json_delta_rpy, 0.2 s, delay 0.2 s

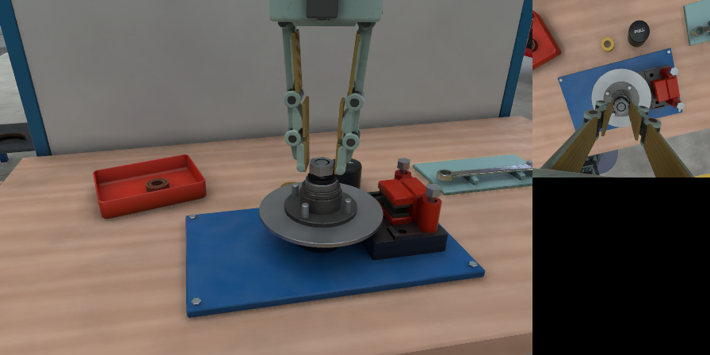R 651 -457 149, 0 0 -100, -38 -93 0, 36. Camera 144 -305 372, 89 -14 -44, -16 -99 -3

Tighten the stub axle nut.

{"arm": {"position": {"x": -0.1, "y": -0.1, "z": -2.0}, "rotation": {"roll": 0.0, "pitch": 0.0, "yaw": 10.9}, "grip": 0.24}}
